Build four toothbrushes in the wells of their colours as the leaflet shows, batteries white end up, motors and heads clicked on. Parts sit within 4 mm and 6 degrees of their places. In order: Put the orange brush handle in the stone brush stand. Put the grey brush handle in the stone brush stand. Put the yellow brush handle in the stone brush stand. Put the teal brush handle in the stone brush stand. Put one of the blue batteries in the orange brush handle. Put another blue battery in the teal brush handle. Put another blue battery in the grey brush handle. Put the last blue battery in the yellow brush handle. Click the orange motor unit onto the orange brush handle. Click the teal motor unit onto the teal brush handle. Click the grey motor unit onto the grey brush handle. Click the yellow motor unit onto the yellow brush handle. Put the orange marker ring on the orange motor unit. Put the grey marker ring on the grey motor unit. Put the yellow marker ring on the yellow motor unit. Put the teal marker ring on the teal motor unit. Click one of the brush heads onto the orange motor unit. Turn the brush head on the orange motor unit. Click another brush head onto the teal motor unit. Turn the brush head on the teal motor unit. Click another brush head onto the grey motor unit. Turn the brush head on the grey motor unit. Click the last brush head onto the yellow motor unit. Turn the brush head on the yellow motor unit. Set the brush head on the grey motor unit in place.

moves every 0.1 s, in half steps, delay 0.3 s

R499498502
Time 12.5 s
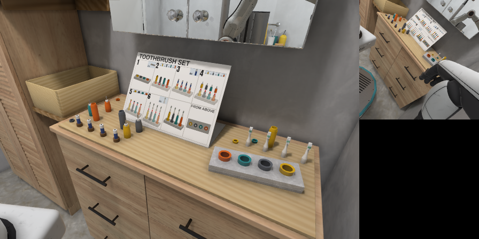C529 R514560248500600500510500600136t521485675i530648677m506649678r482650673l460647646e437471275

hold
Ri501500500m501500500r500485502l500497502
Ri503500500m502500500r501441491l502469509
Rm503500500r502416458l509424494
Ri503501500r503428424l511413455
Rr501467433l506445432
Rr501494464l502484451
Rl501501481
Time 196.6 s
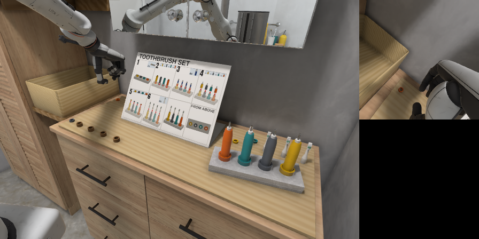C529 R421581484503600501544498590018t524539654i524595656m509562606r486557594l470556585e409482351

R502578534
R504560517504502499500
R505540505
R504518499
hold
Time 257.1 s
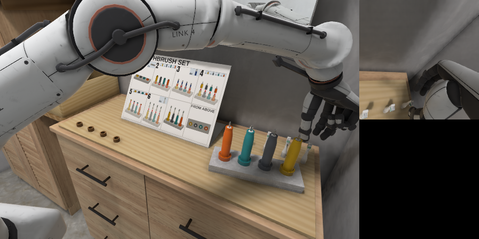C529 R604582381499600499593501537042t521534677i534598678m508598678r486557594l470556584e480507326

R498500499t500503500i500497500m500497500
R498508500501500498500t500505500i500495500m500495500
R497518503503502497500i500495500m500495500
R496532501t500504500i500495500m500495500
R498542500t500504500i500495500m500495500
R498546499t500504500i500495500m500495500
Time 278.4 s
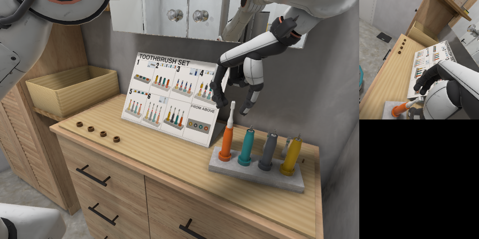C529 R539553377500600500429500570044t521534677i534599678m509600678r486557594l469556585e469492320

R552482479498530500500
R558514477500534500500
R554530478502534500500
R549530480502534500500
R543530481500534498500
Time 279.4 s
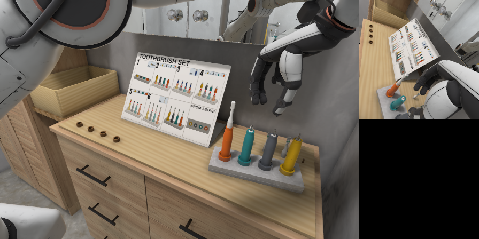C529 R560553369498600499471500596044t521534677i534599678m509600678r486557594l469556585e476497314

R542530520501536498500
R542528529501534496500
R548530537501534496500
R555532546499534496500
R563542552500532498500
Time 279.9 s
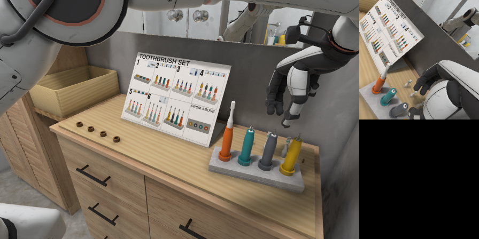C529 R571561371498600500504501600044t521534677i534599678m509600678r486557594l469556585e476496313

R564552556501528496500
R552562545501522496500
R537562534501518496500
R521552519503514495500
R510538508503510495500
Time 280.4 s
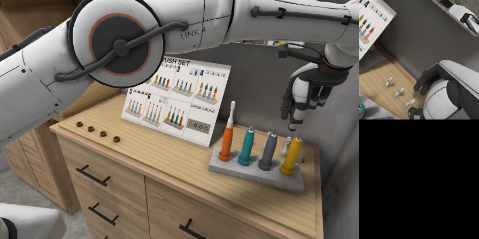C529 R588574385498600499533502594044t521534677i534599678m509600678r486557594l469556585e484513321

R502518501
R500504500
hold
R500498498500500500500
hold
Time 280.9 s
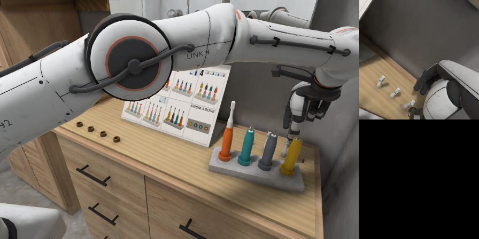C529 R591583388499600500540500592044t521534677i534599678m509600678r486557594l469556585e485514323

R498500499
R498500499t500503500i500497500m500498500
R498508499500500498500t500505500i500494500m500496500
R498518499t500505500m500496500
R498532499t500505500i500494500m500496500
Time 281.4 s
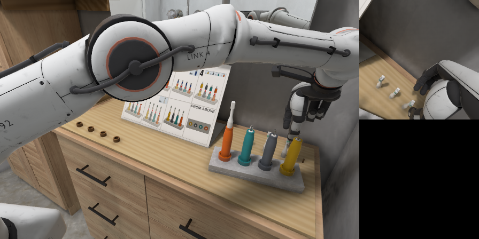C529 R591583388499600500540500592043t521534677i534599678m509599678r486557594l469556585e485515323

R498542499t500504500i500494500m500496500
R498546499t500504500i500494500m500496500
R498544499t500504500i500494500m500496500
R498544499t500504500i500494500m500496500
R498542499t500504500i500494500m500496500
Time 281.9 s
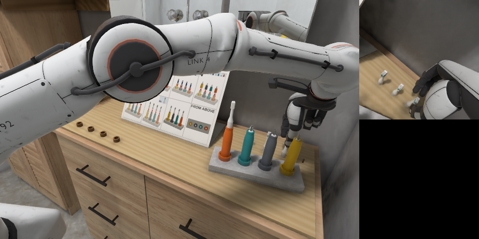C529 R591591388500600499540501592029t522541677i534590678m509593678r486557594l469556585e485515323

R498526500t500504500i500494500m500496500
Rt500505500i500494500m500495500
Rt499505500i500494500m500495500
Rt499505500i500494500m500495500
Rt500505500i500495499m500495500
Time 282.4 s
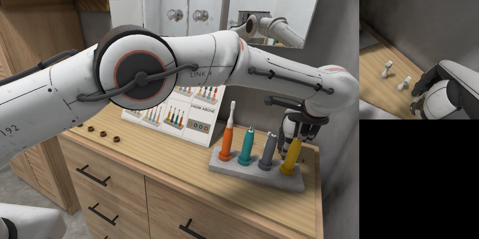C529 R591601388500600499540501592016t522547677i534581678m509587678r486557594l469556585e486518323

Rt500505500m500495500
Rt500505500m500495500
Rt500501499m500500499
Rt500505498i499498500m500499499r500501498l501500498
Rt500507497i499497499m500497498r500500496l501501496
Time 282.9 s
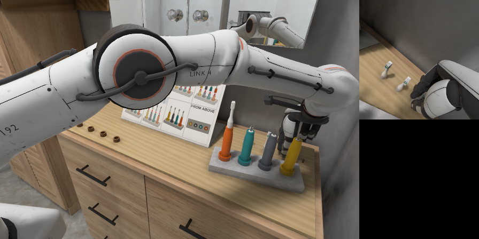C529 R591601388500600500540500592001t521554677i534573678m509580678r486557594l469556585e486518323

Rr500500496
Rt500505498r500500496l501501496
Rt500503499i499499500r500500496l501501497
Rr500500496l500500497
R498496499r500501496l500500497
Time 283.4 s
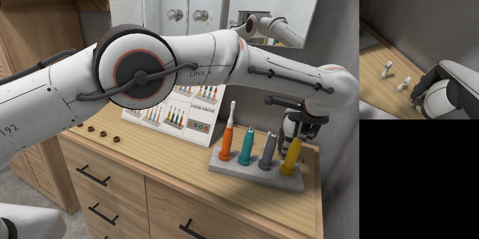C529 R591601388500600500540500592000t522556676i534572677m509580678r486557590l470557581e486518323

R498488499l500501497
R498478499
R498464499r499502498
R498454499500502500500
R495438497501512498500
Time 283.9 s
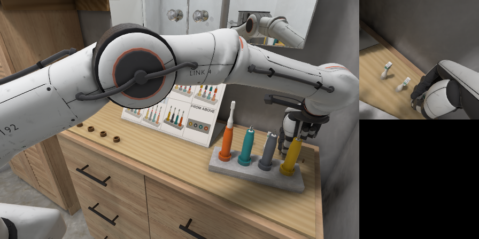C529 R591600388500600500540500592000t522555676i533572678m509580678r486558584l470558576e486518323

R493426498501522498500
R488418495500528498500
R482422492500532498500t499504499l500500499
R470434487500534498500t499505499i500498499r500501498l500500498
R460444481499536496500m500496498r500501497
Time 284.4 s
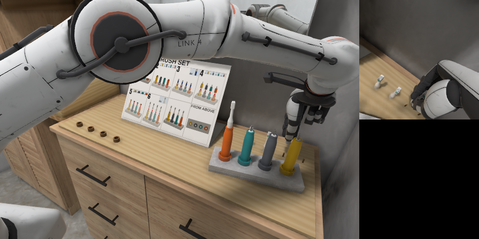C529 R591584388501600500550499586000t522555676i533572678m509580678r486559583l470558576e482509322

R451460475499536496500t500506498r500501497l500501498
R444470475500534498500
R445472477500534498500r499501499
R445468479500534498500
R444464483500534498500
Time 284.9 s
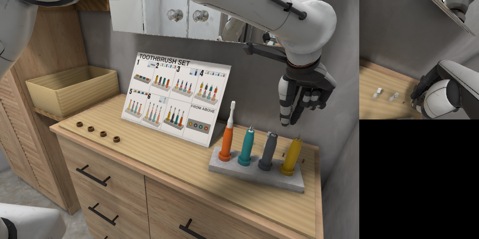C529 R581570383504600501576497565000t521556676i533572677m509580678r486560580l469559573e465488320

R446464483498534499500
R442462482498534499500
R439464478498534499500
R432472476498534499500
R434484475498530499500
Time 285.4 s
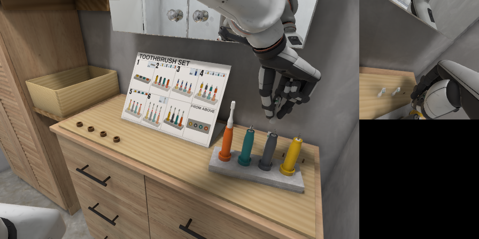C529 R565561378506600501594494535000t521556676i533572677m509580678r485561580l468559573e443472315

R455504484496522501500
R477520491496514501500
R493520498
hold
hold
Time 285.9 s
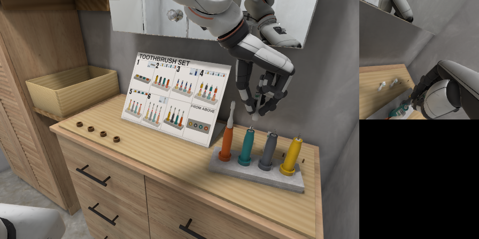C529 R552559373508600499599492511000t521556676i533572677m509580678r485561580l468559573e432467311

hold
hold
R498502500499500494500t499505499m500495498r500501499l501500499
R498504500
R498508500501500496500
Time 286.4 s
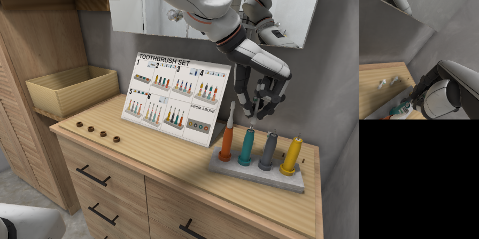C529 R552560373508600498599493511000t521556676i533572677m509580678r485561580l468559573e432468312

R500510500
R498510499
R498510499
R498510499
R498514499
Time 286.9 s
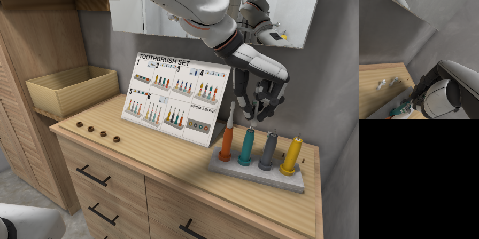C529 R552562373511599498599489511000t521556676i533572677m509580678r485561579l469559572e432468312

R498498499
hold
hold
hold
hold
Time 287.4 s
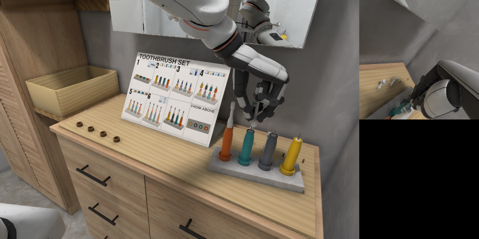C529 R552562373511599498599489511000t521556676i533572677m509580678r485561579l469559572e432468312

hold
R498494500
R496490501
R498490500
R498492500
hold
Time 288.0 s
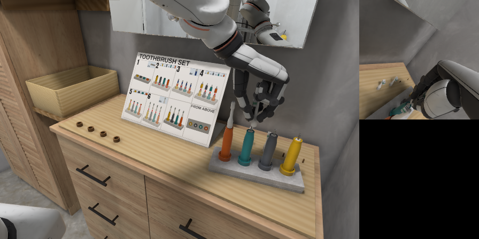C529 R552562373511599498599489511000t521556676i533572677m509580678r485561579l469559572e432468312

hold
hold
R498498499498500500500
R494498501496500499500
R495500503496500499500
R496504501
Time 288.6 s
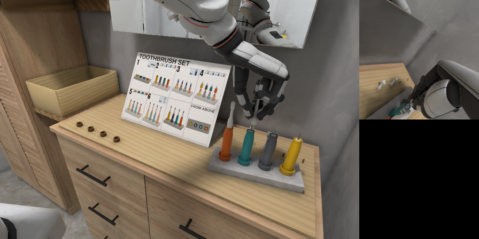C529 R552560373511599498599489511000t521556676i533572677m509580678r485561579l469559572e431467312

R498508499
R498510499
R498510499
R498510499
R498510499
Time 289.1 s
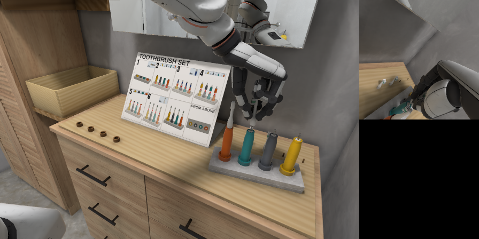C529 R552562374511599496599490511000t521556676i533572677m509580678r485561579l469559572e432468313

R498512499
R498512499
R498498499
hold
hold
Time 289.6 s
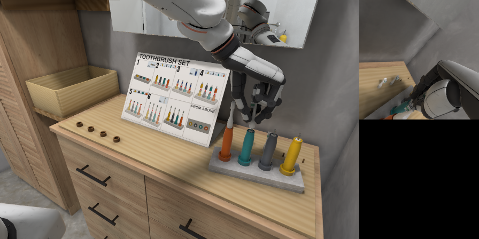C529 R552564374511599496599489511000t521556676i533572677m509580678r485561579l469559572e432468313

hold
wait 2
R500502498t500506498m499493497
R500506498t500507498
R498512499
R498516499
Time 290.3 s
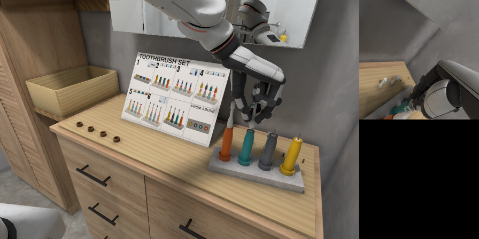C529 R552563374511599496599489511000t521556676i533572677m509580678r485561579l469559572e432468313

R498518499
R500518498
R498516499
R498520499
R498524499
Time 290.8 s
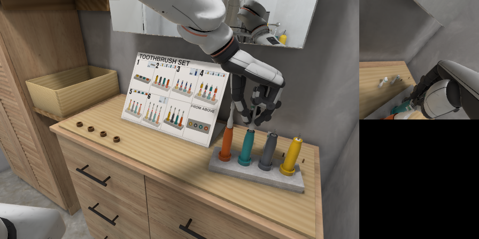C529 R552565374511599496599489512000t521556676i533572677m508580678r485561579l469559572e433468313

R498528499
R497530497t501508497i499496499m500495498
R497534497
R498532499
R495534497
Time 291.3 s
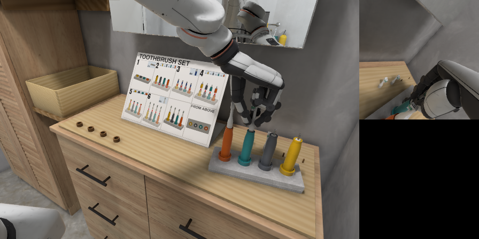C529 R552566374512599496599488512000t521557676i533572677m508580677r485561579l469559572e433468313

R497538497
R497542497
R500500502500500500500
hold
hold
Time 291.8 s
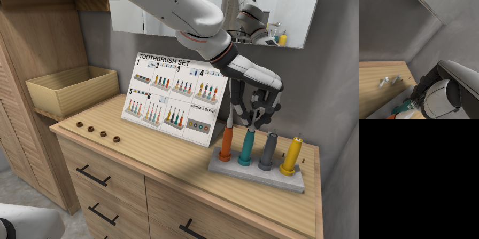C529 R552568374513599496599488512000t522557675i533571677m508581677r485561579l469559572e434468314

R500504498
hold
hold
R498498500
hold
hold
